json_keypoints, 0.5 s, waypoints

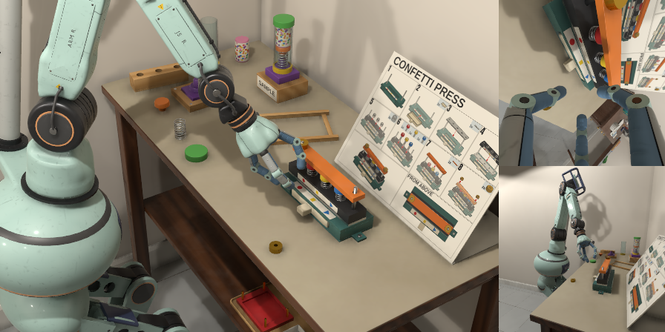R 337 -290 906, 44 -42 -80, 39 -71 59, 54, tips 0 -35 147, 30 17 146, -31 17 147. Camera -411 -1371 1895, 42 69 -59, 86 -52 0
{"arm": {"points": [284.0, -239.4, 1001.3, 322.0, -263.4, 884.0, 351.1, -315.7, 927.5], "thumb": [0.0, -35.2, 146.6], "index": [30.1, 17.3, 146.3], "middle": [-30.5, 17.4, 146.9]}}

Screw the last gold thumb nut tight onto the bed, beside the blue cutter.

{"arm": {"points": [278.5, -259.2, 988.3, 287.6, -294.0, 868.0, 348.1, -319.4, 902.8], "thumb": [0.0, -36.0, 146.2], "index": [29.5, 17.4, 146.8], "middle": [-30.7, 17.6, 146.9]}}
